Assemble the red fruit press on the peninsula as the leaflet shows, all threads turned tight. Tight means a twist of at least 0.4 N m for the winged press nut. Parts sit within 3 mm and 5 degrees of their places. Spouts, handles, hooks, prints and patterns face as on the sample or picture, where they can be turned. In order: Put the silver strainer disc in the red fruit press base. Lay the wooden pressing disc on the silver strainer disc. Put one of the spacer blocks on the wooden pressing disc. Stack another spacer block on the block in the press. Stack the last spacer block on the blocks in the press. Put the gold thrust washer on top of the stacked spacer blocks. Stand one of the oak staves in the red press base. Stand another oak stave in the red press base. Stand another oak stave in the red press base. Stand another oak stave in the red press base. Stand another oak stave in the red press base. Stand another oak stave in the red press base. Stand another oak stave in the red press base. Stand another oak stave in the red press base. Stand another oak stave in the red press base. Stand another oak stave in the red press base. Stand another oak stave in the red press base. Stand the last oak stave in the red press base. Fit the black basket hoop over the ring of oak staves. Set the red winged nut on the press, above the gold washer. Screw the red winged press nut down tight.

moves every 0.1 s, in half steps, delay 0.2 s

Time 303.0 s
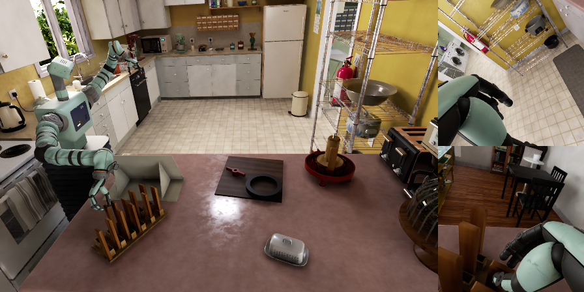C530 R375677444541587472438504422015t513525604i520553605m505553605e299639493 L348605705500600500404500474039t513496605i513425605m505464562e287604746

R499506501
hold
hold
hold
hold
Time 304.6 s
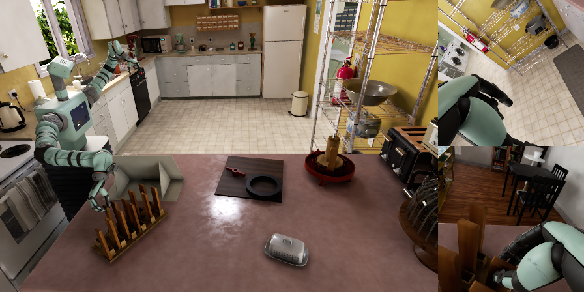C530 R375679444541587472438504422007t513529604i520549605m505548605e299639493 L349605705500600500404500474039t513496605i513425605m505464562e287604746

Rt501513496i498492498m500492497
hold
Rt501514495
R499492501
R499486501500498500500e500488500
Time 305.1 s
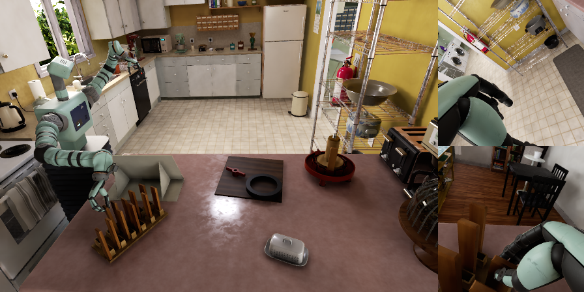C530 R375679444541587472438504422006t513530604i519548605m506548605e299639493 L349605705500600500404500474039t513496605i513425605m505464562e287604746

R497478503
R496470501500496500500
R497456500501494499500
R497438500500494500500
R496422501499492499500
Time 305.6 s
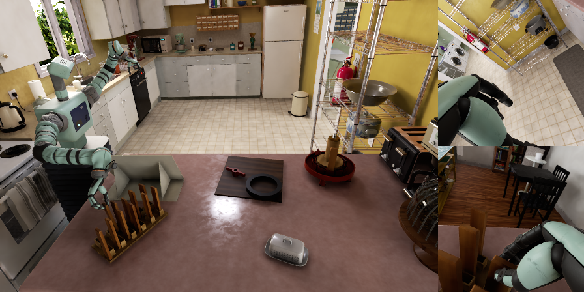C530 R375674444541587474440504420006t513530604i519548605m506548605e298636492 L349605705500600500404500474039t513496605i513425605m505464562e287604746

R499406501499488499500
R497396500500486500500
R496394501500488500500
R500400508499486501500
R504410521497484500500
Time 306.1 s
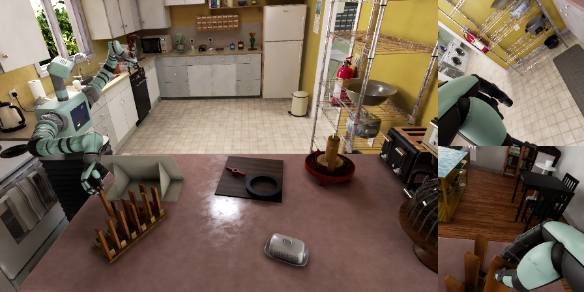C530 R375650444544587478448504414006t513530604i519548605m506548605e297627492 L349605705500600500404500474039t513496605i513425605m505464562e287604746

R512432544499484499500
R520462573500482500500
R521464577500480500500
R516436557500478500500
R509414536500480500500
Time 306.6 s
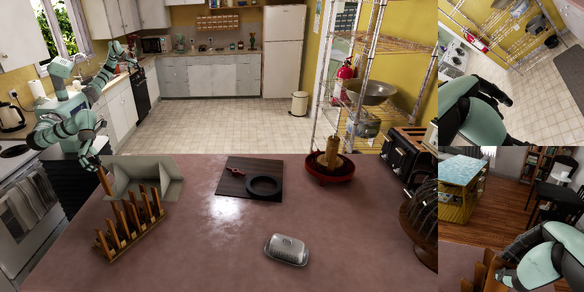C530 R378633456547587484463503407006t513530604i519548605m506548605e298622494 L349605705500600500404500474039t513496605i513425605m505464562e287604746

R504406521499484499500
R500416514499488499500
R498436510500492500500
R498458504
R500482503
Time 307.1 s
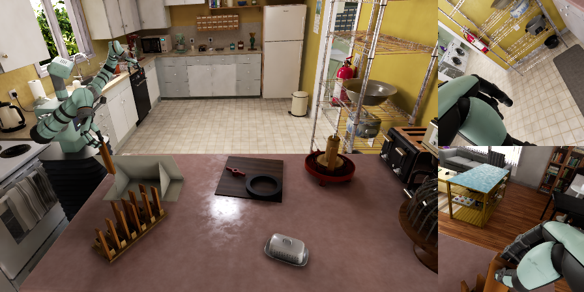C530 R380611464549587491478503403006t513530604i519548605m506548605e304615498 L349605705500600500404500474039t513496605i513425605m505464562e287604746

hold
hold
hold
hold
R496496501
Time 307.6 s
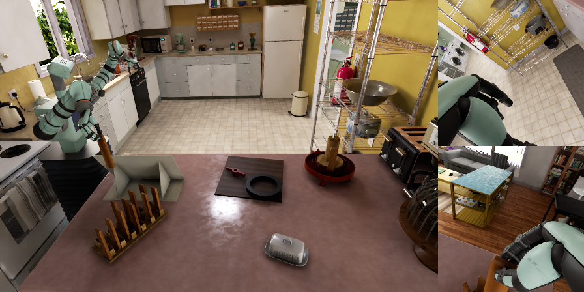C530 R381608464549587492478503402006t513530604i519548605m506548605e305614499 L349605705500600500404500474039t513496605i513425605m505464562e287604746

hold
R496498501
hold
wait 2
B500503500
B500511499
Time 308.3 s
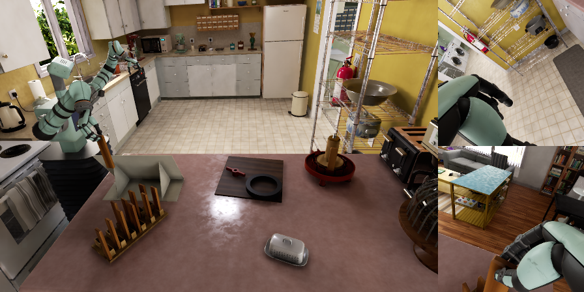C530 R380608464549587492478503402006t513530604i519548605m506548605e304614499 L349605705500600500404500474039t513496605i513425605m505464562e287604746

B499521498
R497490514497498500500 B499533497
B499543496
B499551496
B499557496
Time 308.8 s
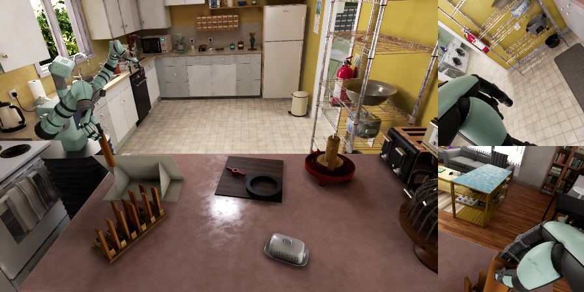C530 R379609472549587492478503402006t513530604i519548605m506548605e303614513 L349605714500600501403500474039t513496605i513425605m505464562e287604760

B499562495
B499564494
B499564494
R497496500 B499563495
B499559495
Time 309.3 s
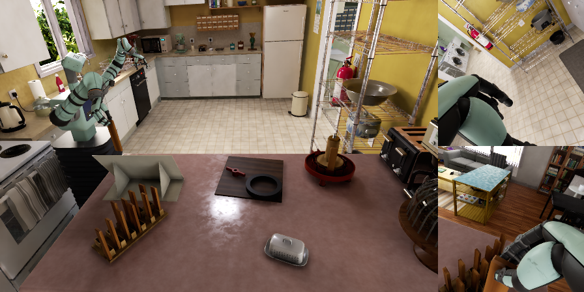C530 R377608505549587490477502403006t513530604i519548605m506548605e301614545 L352605747500600500403500476039t513496605i513425605m505464562e292604793

B499553495
B499545496
B499535497
B500525498
B500514499
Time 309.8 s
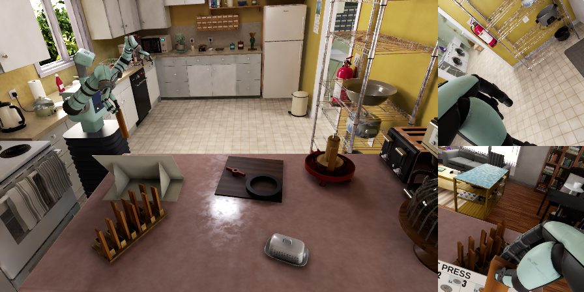C530 R376607534549587489475502403006t513530604i519548605m506548605e301614572 L355606777500600499402500478039t513496605i513425605m505464562e295604820

B501504500
B503500500
B508499500
Rt500514495i500493497 B512499500
B517500500
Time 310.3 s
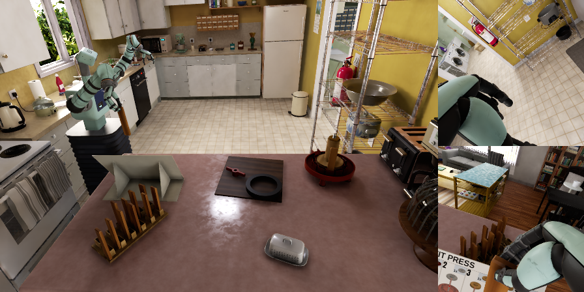C530 R376608536549587489475502403006t513530604i519548605m506548605e303614575 L355605779500600500402500478039t513496605i513425605m505464562e297604823

B521500500
Ri499495498 B525500500
B529500500
B533499500
B538499501
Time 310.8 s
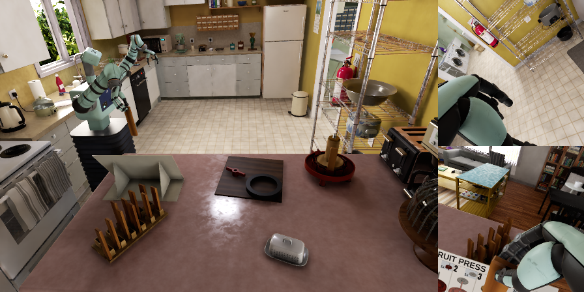C530 R387608536548587489474502403006t513530604i521548605m506548605e314614574 L367605779500600500402500478039t513496605i513425605m505464562e309604822

B542500500
B545499498
B548498498
R530504502 B550498499
R511494503 B553500500
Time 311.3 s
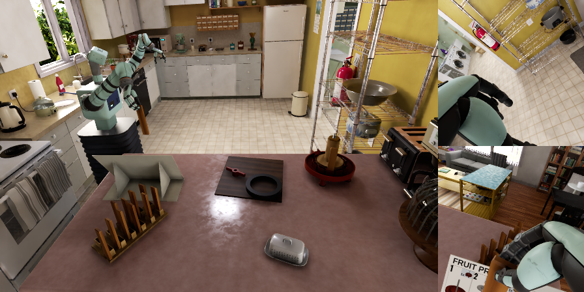C530 R407608533549587489475502403006t513530604i521548605m506548605e342614575 L387604775500600500402500478039t513496605i513425605m505464562e337604818

R500490500 B555500501
B557500500
B559500500
R512506489t502514495 B562500500
B565499500
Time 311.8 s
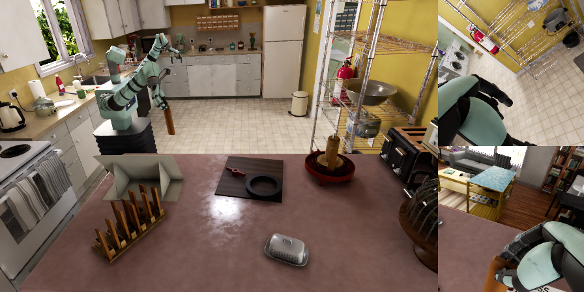C530 R438607531549587489474502403006t513530604i521548605m506548605e373614572 L418604774500600500402500478039t513496605i513425605m505464562e367604816

B567499499
B567499499
R506498494 B568499500
B572499502
R478502488 B571498500
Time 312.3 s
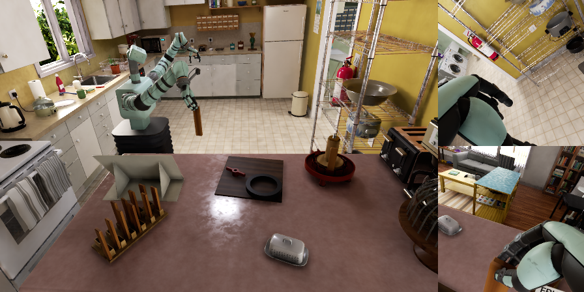C530 R477607529548587489474502403006t513530604i521548605m506548605e408614568 L458605771499600500402499479039t513496605i513425605m505464562e403604813

R472498497 B569498499
R477496508 B568499499
B568500499
B568500500
B568500500
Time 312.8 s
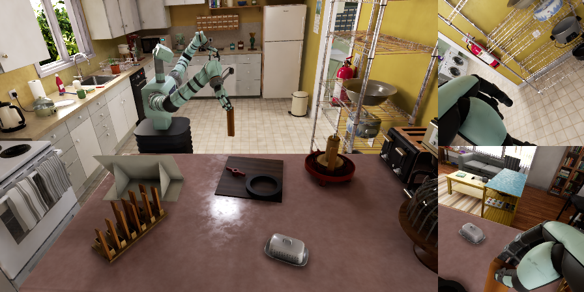C530 R513607522549587489474502403006t513530604i521548605m506548605e443614561 L494604765500600500402500479039t513496605i513425605m505464562e439604810

B567500500
B565499499
B563499499
B562499500
B560499500
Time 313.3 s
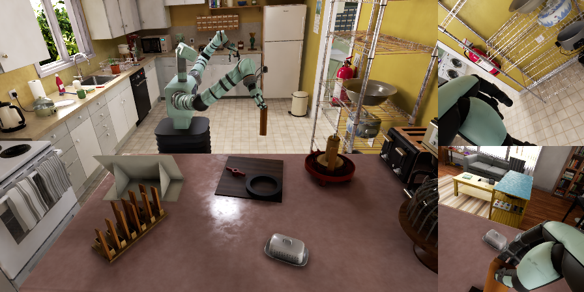C530 R552608520548587489474502403006t513530604i521548605m506548605e480614558 L533605763499600500402499479039t513496605i513425605m505464562e476604807

B557499500
B554500500
B551500500
B549499500
B546499500
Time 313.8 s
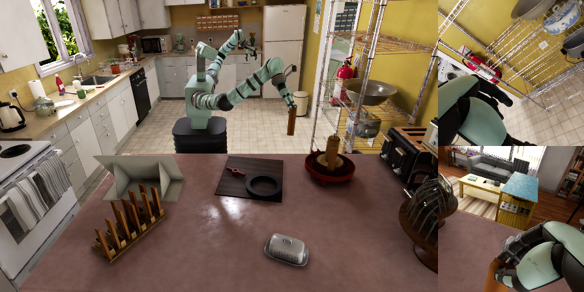C530 R584608517548587489474502403006t513530604i521548605m506548605e511614555 L565605759499600500402499479039t513496605i513425605m505464562e507604804

B542500499
B538500499
B534499500
B531499500
B527500500
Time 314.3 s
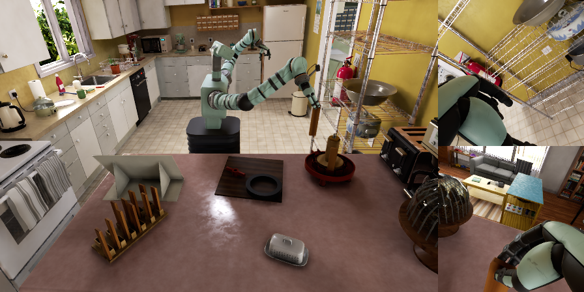C530 R607608514548587489474502404006t513530604i521548605m506548605e533614553 L588605757500600500402500479039t513496605i513425605m505464562e529604801

B522500500
B518500500
B514500500
B510500500
B506500500
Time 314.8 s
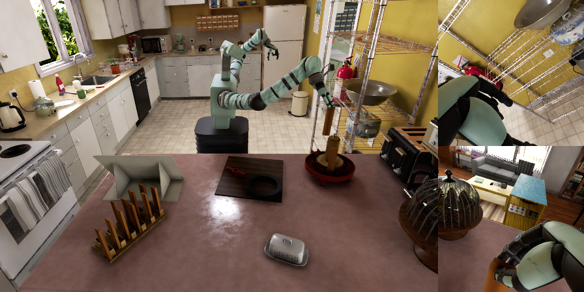C530 R620608513548587489474502404006t513530604i521548605m506548605e545614552 L601605756500600500402500479039t513496605i513425605m505464562e541604800

hold
hold
hold
hold
hold
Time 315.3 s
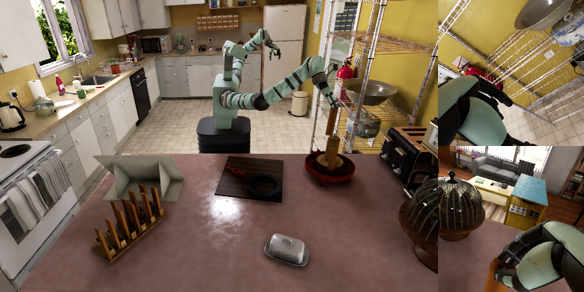C530 R621607513548587489474502403006t513530604i521548605m506548605e547614552 L603605756500600500402500479039t513496605i513425605m505464562e543604800

Rt503514495i498494498
hold
hold
hold
R501516499500496500500
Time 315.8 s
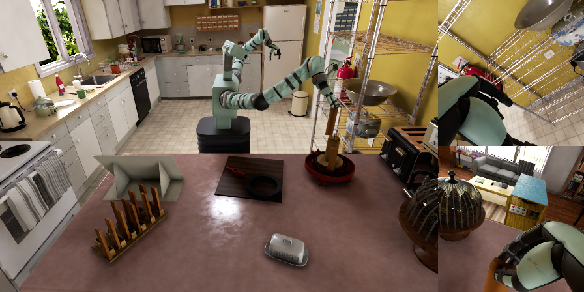C530 R622608513548587489474502403006t514530604i520549605m506547605e547614552 L603605756500600500402500479039t513496605i513425605m505464562e543604800

R510536496500492500500
R519560491500486500500
R526576486500482500500
R527584485499480499500
R529588484499478499500
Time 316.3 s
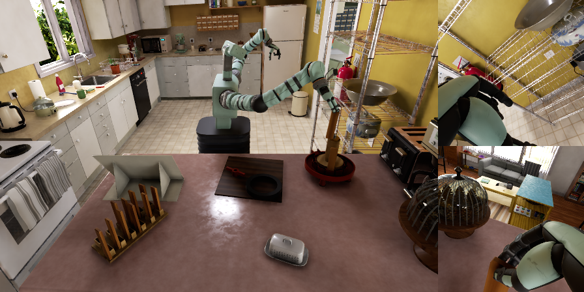C530 R625617512549587493482502402006t514530604i520549605m506547605e545620549 L603605756500600500402500479039t513496605i513425605m505464562e543604800

R529588484499478501500t501514495i499493497
R529588487499478501500
R531590489499478499500
R534588492499478499500
R539574509500480500500
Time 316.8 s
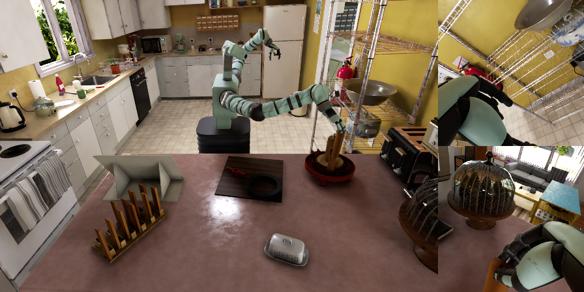C530 R634641507549587502502501400006t514530604i520549605m506547605e543630547 L603605756500600500402500479039t513496605i513425605m505464562e543604800

R543556528500482500500
R539536535499488499500
R528518532499494499500
R512506519
R501500507
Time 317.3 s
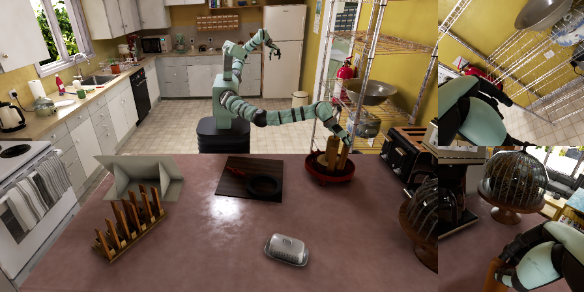C530 R645658512548587509518500402006t514530604i520549605m506547605e549637550 L603605756500600500402500479039t513496605i513425605m505464562e543604800

hold
Rt500514495
hold
hold
R497502503
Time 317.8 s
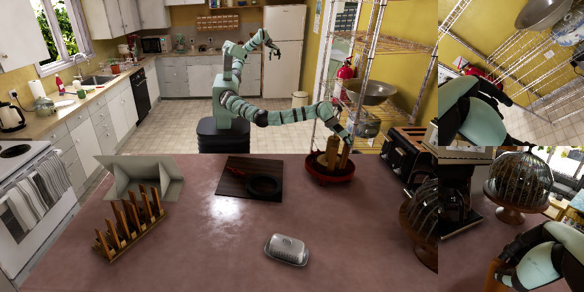C530 R646658514548587509518500402006t514530604i520549605m506547605e549637550 L603605756500600500402500479039t513496605i513425605m505464562e543604800

R497504503
hold
hold
hold
R489498505496494498500
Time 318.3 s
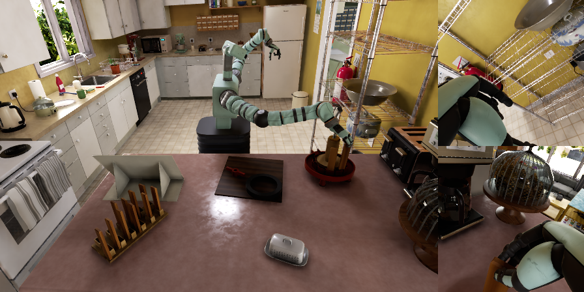C530 R646658514548587509518500402006t514530604i520549605m506547605e549637550 L603605756500600500402500479039t513496605i513425605m505464562e543604800

R480496511492488497500
R477502511493490498500
R483508508494494500500
R491512505497496500500
R497516503
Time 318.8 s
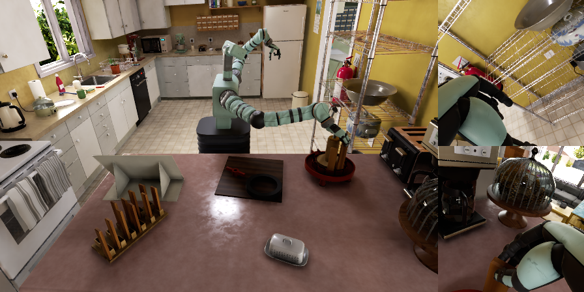C530 R643659516549587507525494403006t514530604i520549605m506547605e543637547 L603605756500600500402500479039t513496605i513425605m505464562e543604800

R499522501
R499526501
R497526503e497502500
R496526501e497502500
R496516501
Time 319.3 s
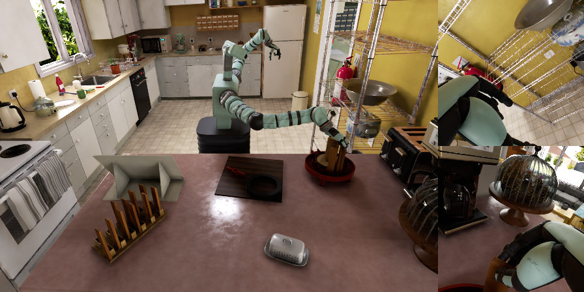C530 R643665516549587508526494404006t514530604i520549605m506547605e541639546 L603605756500600500402500479039t513496605i513425605m505464562e543604800

hold
hold
hold
Rt500507498i499497499m499497499
R499500499t500499500i500500501m500499500
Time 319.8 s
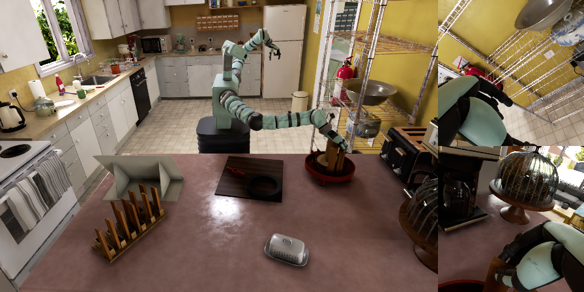C530 R643666516549587508526494403006t514530604i520548605m506547605e541639546 L603605756500600500402500479039t513496605i513425605m505464562e543604800

Ri500501500m500501500
Rt500499500i500501500m500502500
Rt500499500i500502500m500503500
Rt500498500i500503500m500503500
Rt500494500i500506500m500507500
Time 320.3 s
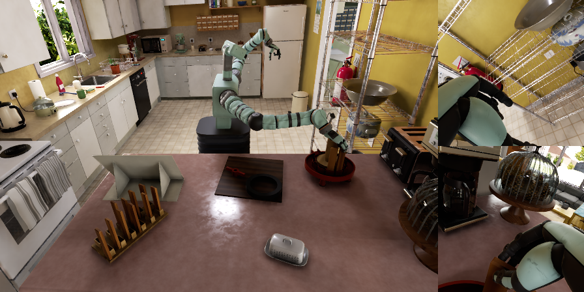C530 R643666516549587508526494403010t514528605i520550605m505550605e541639546 L603605756500600500402500479039t513496605i513425605m505464562e543604800

Rt500495500i500505500
Rt499497500
R497496503
R497480503
R497460500
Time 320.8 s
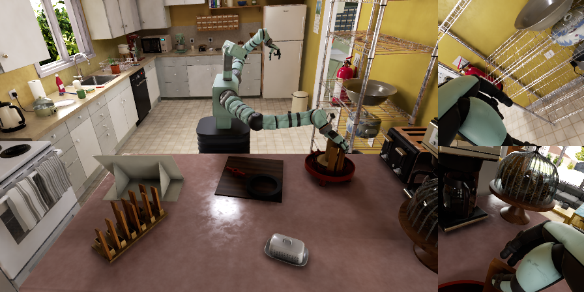C530 R643666516549587508526494403021t513523605i520556605m505556605e541639546 L603605756500600500402500479039t513496605i513425605m505464562e543604800

R494440497500508500500
R492426497501518499500
R490432496501526499500
R489444494501534501500
R487450493501536501500
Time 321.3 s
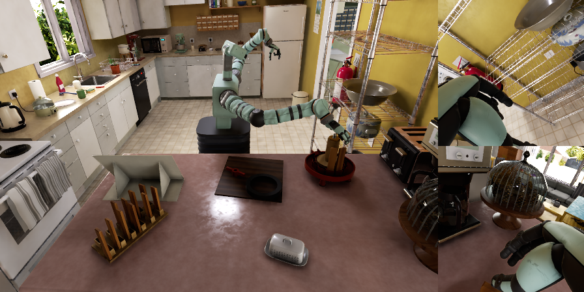C530 R642650515550587503514495401021t513523605i520556605m505557606e544633548 L603605756500600500402500479039t513496605i513425605m505464562e543604800

R487452493501534499500
R489458494501530499500
R489470497500524500500
R493484498
R497496500500504500500
